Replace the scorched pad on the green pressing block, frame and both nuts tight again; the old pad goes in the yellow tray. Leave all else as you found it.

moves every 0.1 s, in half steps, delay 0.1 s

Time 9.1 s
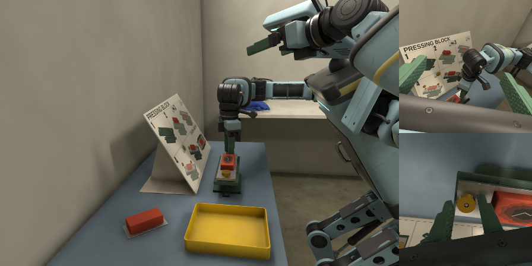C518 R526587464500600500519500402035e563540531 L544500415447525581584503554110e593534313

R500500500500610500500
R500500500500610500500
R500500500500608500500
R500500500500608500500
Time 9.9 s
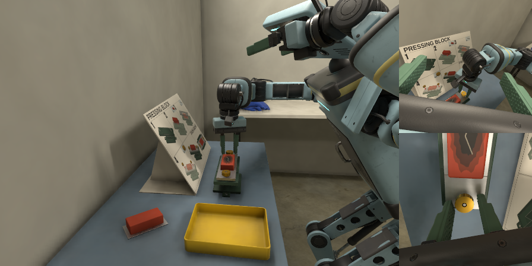C518 R526587464500600500400500501035e563540531 L544500415447525581584503554110e593534313

R500502500500610500500
R500502500500608500500
R501500498499608502500
R502500501500608500500
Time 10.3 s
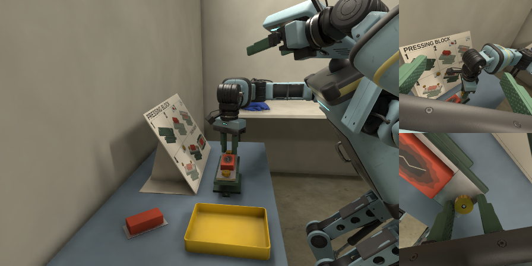C518 R526587464500600500434500575035e563541530 L544500415447525581584503554110e593534313

R502500501500610500500
R500500500502610501500
R498500499502608501500
R498500499500608500500e500494500
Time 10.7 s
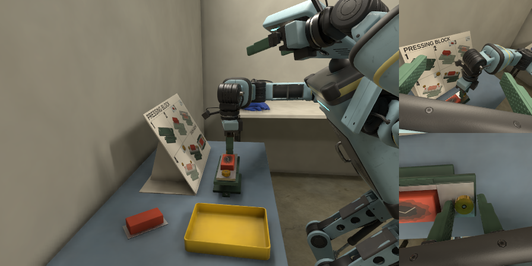C518 R526587464500600500511500599035e563542531 L544500415447525581584503554110e593534313

R500500500500608500500
R502500501500610500500
R500500500500610500500
R500500500500608500500
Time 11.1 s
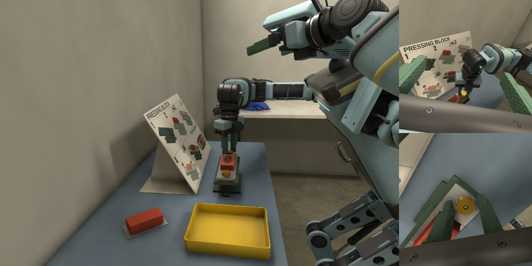C518 R526587464500600500575500567035e563541531 L544500415447525581584503554110e593534313

R500500500500608500500
R500502500500580500500
R500500500500536500500
hold
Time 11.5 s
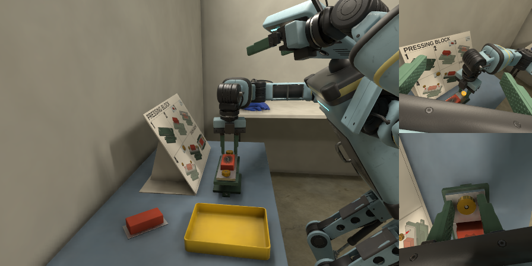C518 R526587464500600500600500492035e563542531 L544500415447525581584503554110e593534313

hold
R500500500500490500484
R500500500500452500500
R500500500500412500500
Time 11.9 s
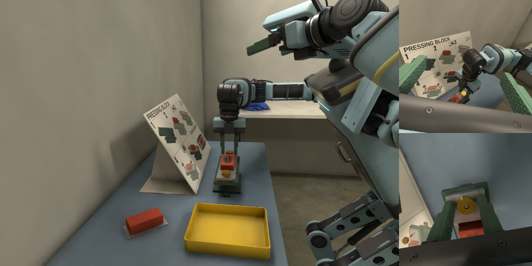C518 R526587464500600500599500487035e563542531 L544500415447525581584503554110e593534313

R499500502500396500500
R500500500500392500500
R500500500500390500500
R500500500500390500500
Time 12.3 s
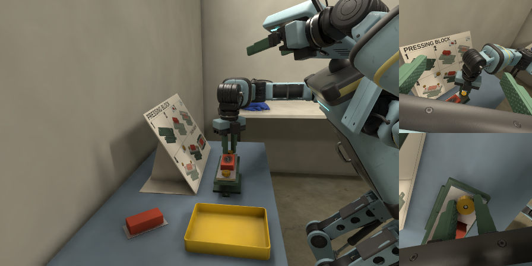C518 R526587464500600500582500557025e563541530 L544500415447525581584503554110e593534313

R502500501500390500500
R502500501500392500500
R502500501500392500500
R500500503500390500500
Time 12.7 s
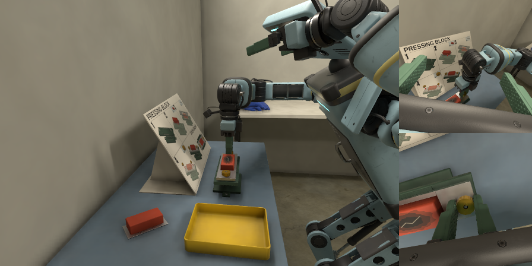C518 R526587463500600500513500599025e563541530 L544500415447525581584503554110e593534313

R502500504501390498500
R502500504501392498500
R502500504501392498500
R501500506501392498500
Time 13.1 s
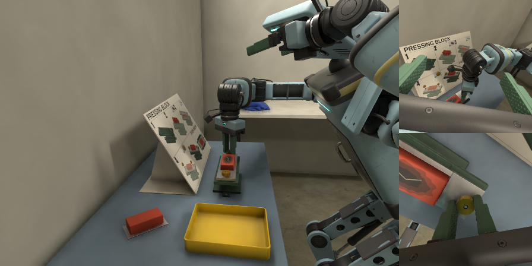C518 R526587463500600500435500576025e563541530 L544500415447525581584503554110e593534313

R501500506501392498500
R501500506501390498500
R501500506501390498500
R498500506501392498500
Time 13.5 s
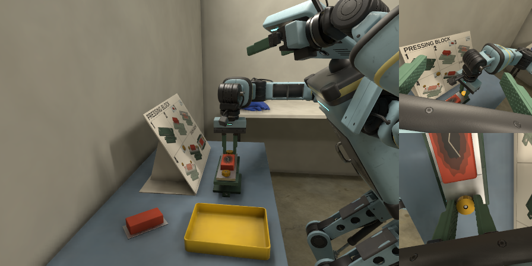C518 R526587463500600500400500503025e563540531 L544500415447525581584503554110e593534313

R498500506501392498500
R498500506503392500500
R498500506502392501500
R496500505502392501500
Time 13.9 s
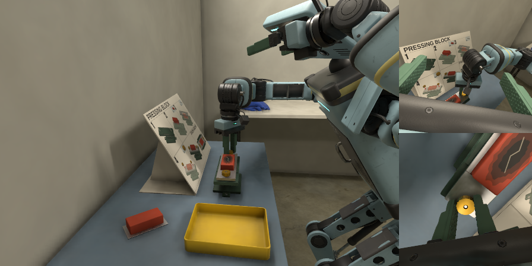C518 R526587463500600499424500435025e563540531 L544500415447525581584503554110e593534313

R496500505500392500500
R496500505500392500500
R496500505502392501500
R498500503502392501500
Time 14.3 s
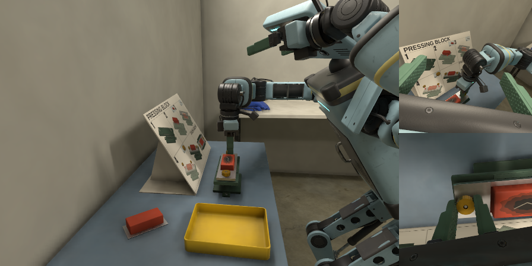C518 R527587463501600499507499400025e563540531 L544500415447525581584503554110e593534313

R496500502502392501500
R496500502500398500500
R496500502500436500500
hold
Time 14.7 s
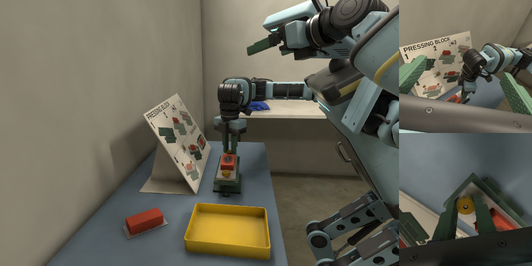C518 R526587464501600500577499436025e563540531 L544500415447525581584503554110e593534313

hold
hold
R500500500500500500500
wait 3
R497500500502548501510
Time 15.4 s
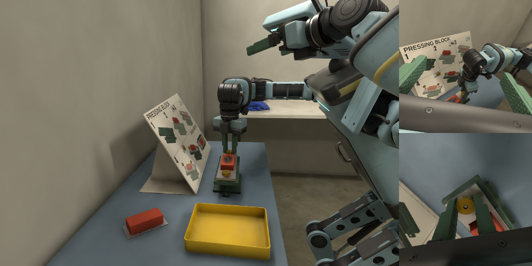C518 R526587464501600500583500444025e563540531 L544500415447525581584503554110e593534313

R497500500502594501509
R500500500499608502500
R500500500499608502500
R500500500500608500500
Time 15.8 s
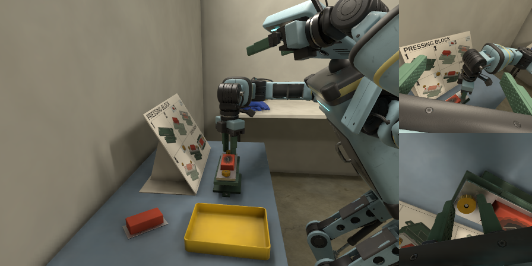C518 R526587464500600500541500409034e563540531 L544500415447525581584503554110e593534313

R500500500500608500500
R500500500500610500500
R500500500500610500500
R500500500500608500500
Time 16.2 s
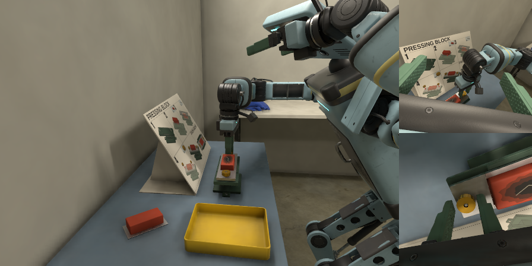C518 R526587464500600500460500409034e563540531 L544500415447525581584503554110e593534313

R500500500500608500500
R500500500499608502500
R500500500499608502500
R502500501500610500500
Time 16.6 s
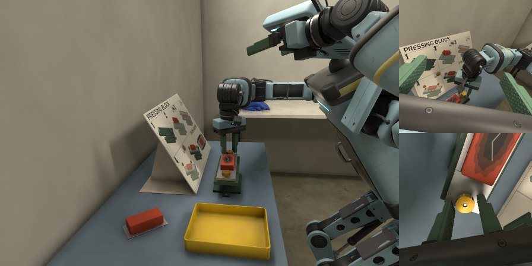C518 R526587464500600500409500459034e563541531 L544500415447525581584503554110e593534313

R502500501500608500500
R500500500500608500500
R500500500500608500500
R500500500500610500500
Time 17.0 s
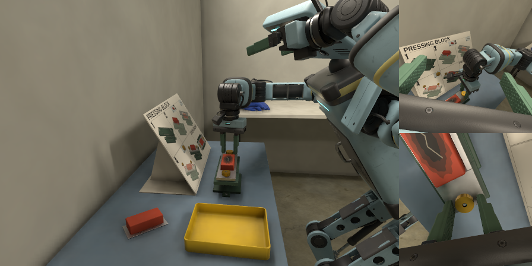C518 R526587464500600500413500549034e563541531 L544500415447525581584503554110e593534313

R500500500500610500500
R500500500500608500500
R498500499502608501500
R500500500502608501500
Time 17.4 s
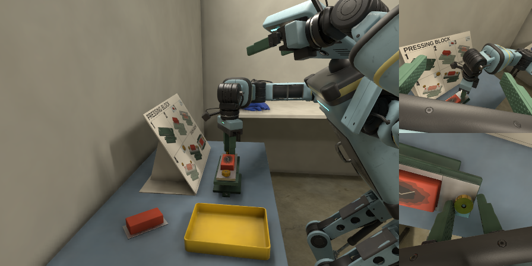C518 R526587464500600500478500598034e563542531 L544500415447525581584503554110e593534313

R500500500500608500500
R500500500500610500500
R500500500500610500500
R500500500500608500500e500496500
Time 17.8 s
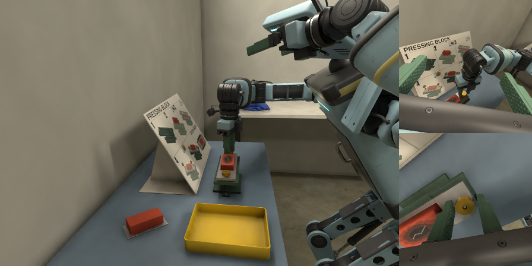C518 R526587464500600500558500582034e563543530 L544500415447525581584503554110e593534313

R500500500500608500500
R500500500500610500500
R500500500500602500500
R500500500500562500500
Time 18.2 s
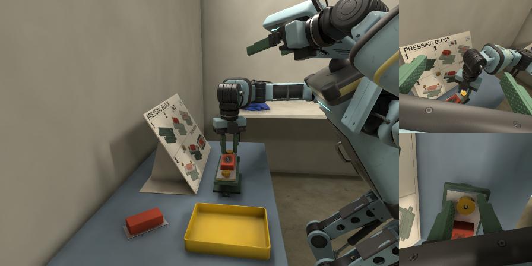C518 R526587464500600500599500512034e563543530 L544500415447525581584503554110e593534313

R501500498500520500500
hold
R500500500
R500500500500492500485
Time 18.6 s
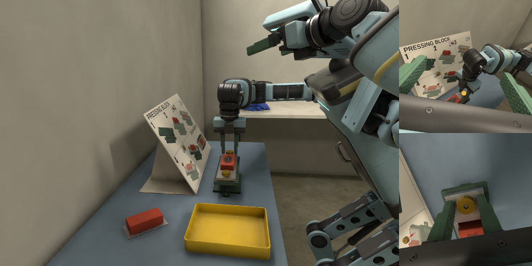C518 R526587464500600500599500484034e563543530 L544500415447525581584503554110e593534313

R500500500500454500500
R500500500500412500500
R499500502500394500500
R499500502500392500500
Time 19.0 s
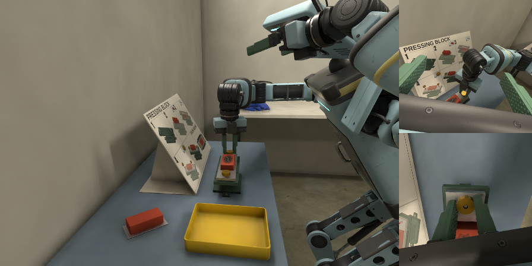C518 R526587464500600500598500519025e563543530 L544500415447525581584503554110e593534313

R500500503500392500494
R500500503500390500500
R500500503500390500500
R500500503500392500500
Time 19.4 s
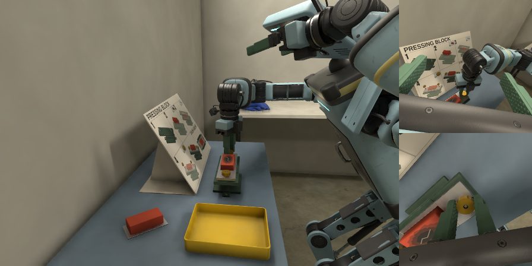C518 R526587463500600500552500585025e563542530 L544500415447525581584503554110e593534313

R500500503500392500500
R500500503500390500500
R502500504500390500500
R502500504500392500500
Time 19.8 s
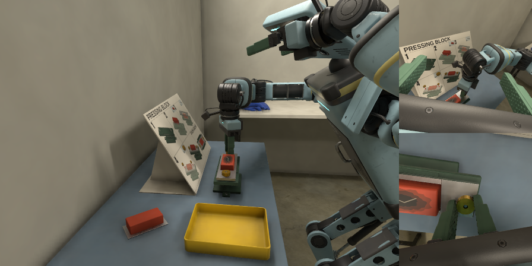C518 R526587463500600500471500596025e563541530 L544500415447525581584503554110e593534313

R502500504501392498500
R501500506501392498500
R501500506503392500500
R501500506503392500500
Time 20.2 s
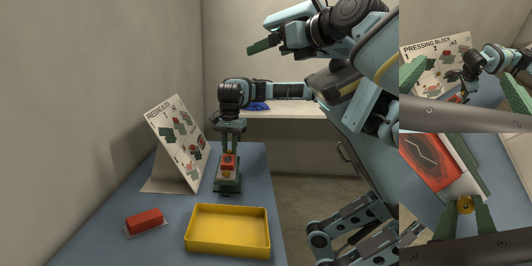C518 R526587463500600499410500543025e563541531 L544500415447525581584503554110e593534313

R501500506501390498500
R499500504501390498500
R498500506501392498500
R498500506500392500500
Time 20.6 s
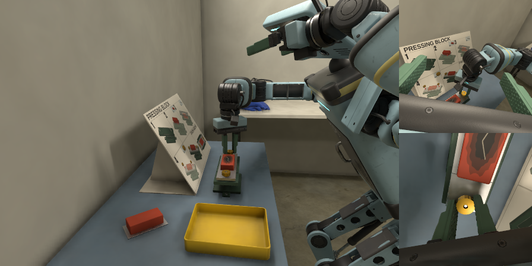C518 R526587463500600500408500462025e563541530 L544500415447525581584503554110e593534313

R498500506502392501500
R498500506502392501500
R498500506502392501500
R498500503502392501500
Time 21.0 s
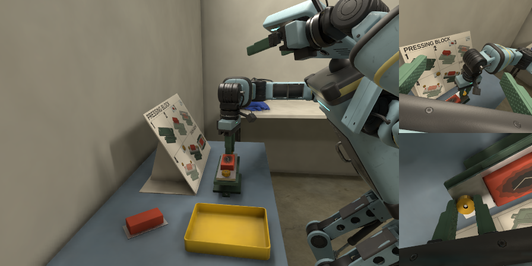C518 R526587463500600499466500406025e563540531 L544500415447525581584503554110e593534313

R498500503501390498500
R498500503501390498500
R498500503502392501500
R498500503500400500500
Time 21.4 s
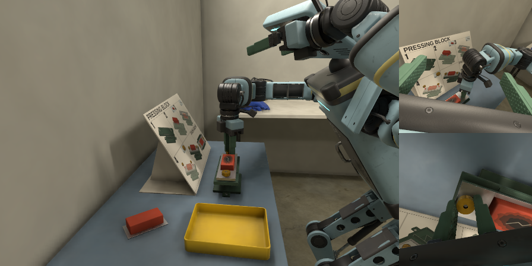C518 R526587463501600500548499412025e563540531 L544500415447525581584503554110e593534313

R498500503500438500500
hold
hold
R499500502502500501500
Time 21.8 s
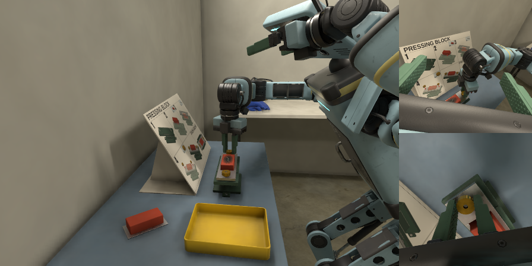C518 R526587464501600500583499444025e563540531 L544500415447525581584503554110e593534313

R499500502502508501510
R499500502500546500509
R499500502499588502500
R500500500502606501500
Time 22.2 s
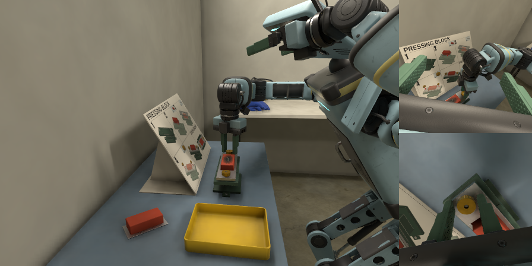C518 R526587464501600500574500432034e563540531 L544500415447525581584503554110e593534313

R500500500500608500500
R500500500500610500500
R500500500500610500500
R501500498500608500500
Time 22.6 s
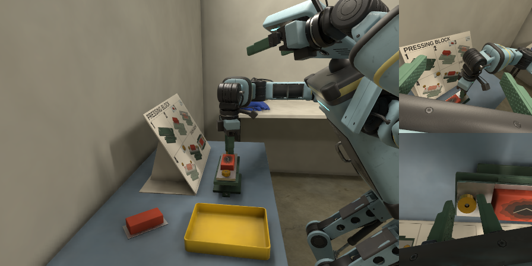C518 R526587464500600500511500401034e563540531 L544500415447525581584503554110e593534313

R500500500500608500500
R500500500502610501500
R500500500502610501500
R500500500499608502500
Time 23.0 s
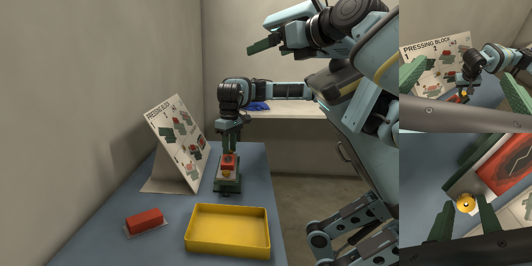C518 R526587464500600500426501433034e563541530 L544500415447525581584503554110e593534313

R500500500499608502500
R500500500500608500500
R501500498500608500500
R501500498500608500500
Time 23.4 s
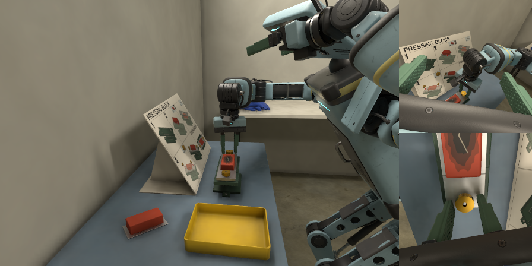C518 R526587464500600500400500510034e563541531 L544500415447525581584503554110e593534313

R500500500500610500500
R500500500499610502500e499494502
R500500500502610501500
R500500500500608500500
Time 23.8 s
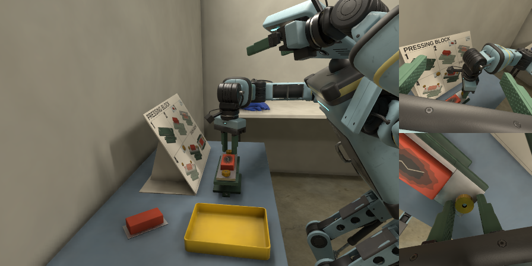C518 R526587464500600500440500580034e563541531 L544500415447525581584503554110e593534313

R500498500500608500500
R499500502500610500500
R500500500502608501500
R500500500502608501500
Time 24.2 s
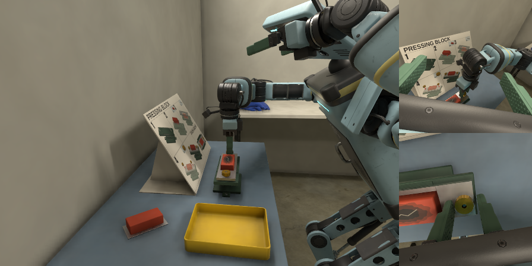C518 R526586464500600500520500598034e563541531 L544500415447525581584503554110e593534313

R500500500500608500500
R500500500500610500500
R500500500500610500500
R500500500499608502500
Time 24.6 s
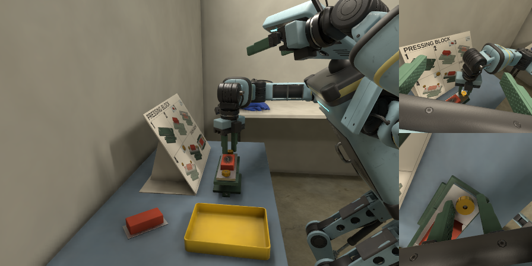C518 R526586464500600500586500551034e563542530 L544500415447525581584503554110e593534313

R500500500500600500500
R500500500500562500500
R500502500500522500500
hold
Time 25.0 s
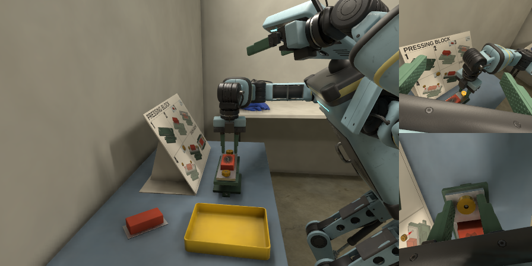C518 R526586464500600500599500488034e563542531 L544500415447525581584503554110e593534313

R500500500
R500500500500492500485
R500500500500454500500
R500500500500412500500
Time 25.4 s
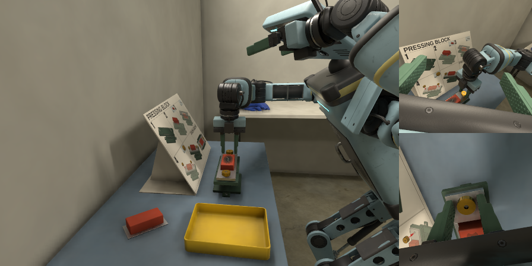C518 R526587464500600500599500486031e563542531 L544500415447525581584503554110e593534313

R500500500500394500500
R500500500500392500500
R500500500500390500500
R502500501500390500500
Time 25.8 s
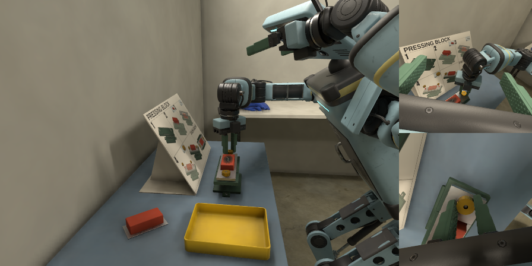C518 R526587464500600500582500557025e563542531 L544500415447525581584503554110e593534313

R502500501500390500500
R502500501501392498500
R503500502501392498500
R503498502500390500500
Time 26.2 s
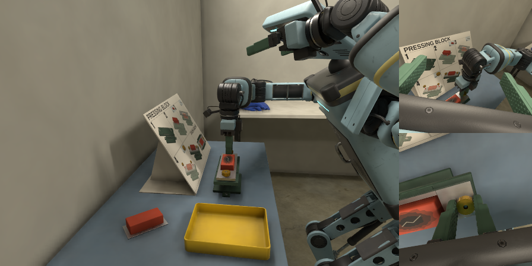C518 R526587463500600500523500597025e563541530 L544500415447525581584503554110e593534313

R502498504501390498500
R502498504501392498500
R502498504501392498500
R503498505501392498500
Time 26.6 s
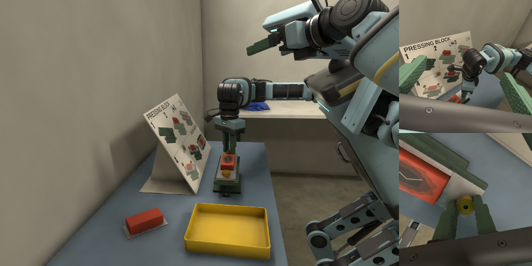C518 R526586463500600500435500576025e563541530 L544500415447525581584503554110e593534313

R502498507500390500500
R501498506500390500500
R501498506503392500500
R501498506503392500500
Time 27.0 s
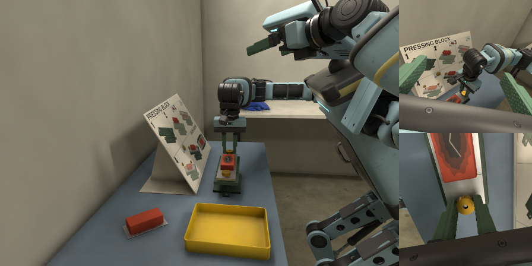C518 R526586463500600499400500502025e563541531 L544500415447525581584503554110e593534313

R499498507503392500500
R498498506502392501500
R498498506501392498500
R498498506503390500500
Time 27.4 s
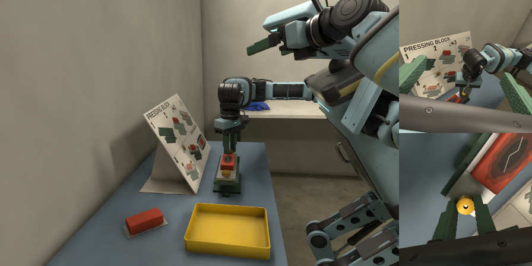C518 R526586463500600499424500435025e563541531 L544500415447525581584503554110e593534313

R498498506502390501500
R496498505502392501500
R498498503502392501500
R498498503500392500500
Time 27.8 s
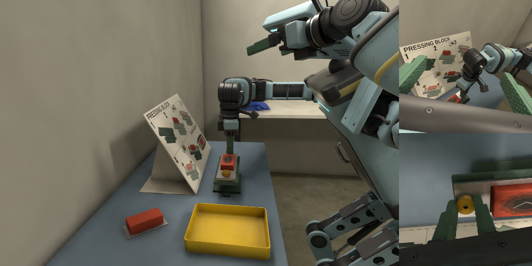C518 R527586463500600500507500400025e563540531 L544500415447525581584503554110e593534313

R498498503500392500500
R498498503502400501500
R498498503502436501500
hold
